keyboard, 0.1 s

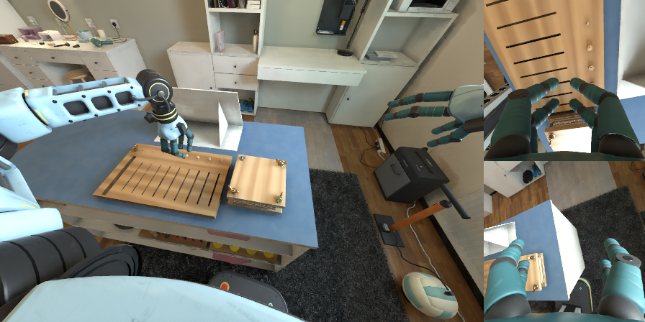R 416 239 320, -11 82 57, 87 35 -33, 112, tips 19 -66 131, 19 66 131, -19 66 131, -19 -66 131. L -209 404 390, 1 100 0, 39 -1 92, 15, tips 19 16 131, 19 -16 131, -19 -15 131, -19 16 131. Base. Head 17 50. Camera 1330, 0 76 65, 100 0 0

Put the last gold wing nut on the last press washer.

L> a24 f2 w11 q8
